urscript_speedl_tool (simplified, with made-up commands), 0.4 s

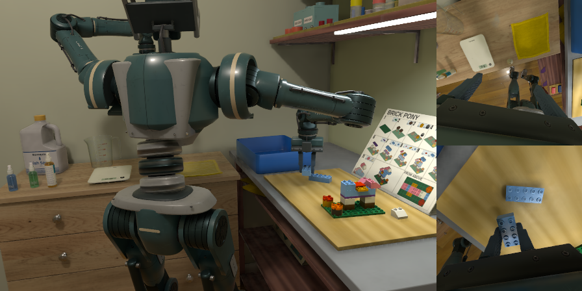R 314 392 1245, 0 100 0, 95 0 -30, 30. L -282 63 1444, 0 100 0, 95 0 -32, 110. Base. Camera 465, -1 23 97, 100 4 0

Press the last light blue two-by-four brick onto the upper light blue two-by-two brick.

right: speedl(in_tool([-0.183, 0.123, -0.077, 0.00, 0.00, 1.02]), a=5)
right: rq_move(255)
left: speedl(in_tool([0.000, 0.000, 0.000, 0.00, 0.00, 0.00]), a=5)
left: rq_move(0)
set_base([0.000, 0.000, 0.000])
